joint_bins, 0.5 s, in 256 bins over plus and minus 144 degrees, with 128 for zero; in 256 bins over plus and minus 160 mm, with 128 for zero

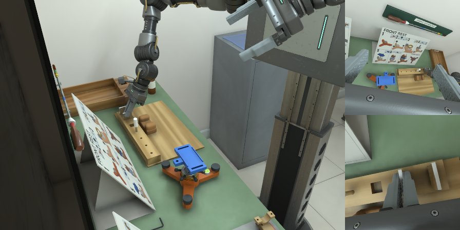R joints 66 81 -124 106 -4 -33 -68, 390 -568 69, 49 -16 -85, -31 -95 0, 5. L joints 113 32 -70 129 -67 -8 -12, 482 26 590, 51 -65 -56, -57 -75 34, 110. Torso joints 918. Base. Camera 1062 406 843, -58 -59 -56, -71 71 -2

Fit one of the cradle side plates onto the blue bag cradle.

133 132 132 136 117 125 131 0 128 128 128 128 128 128 128 255 128 128 128 128
